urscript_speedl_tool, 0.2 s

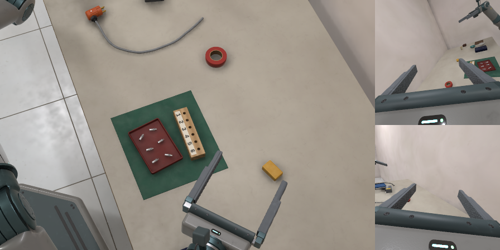R 130 1124 495, 46 7 88, 89 -1 -46, 128. L -126 1199 1165, 77 7 -64, -63 29 -72, 128. Camera 1514, 1 88 47, 100 -1 0

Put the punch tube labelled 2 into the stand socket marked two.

speedl(in_tool([0.007, 0.002, -0.001, 0.00, 0.00, 0.00]), a=5) # right
rq_move(0) # right
speedl(in_tool([0.007, -0.002, -0.001, 0.00, 0.00, 0.00]), a=5) # left
rq_move(0) # left
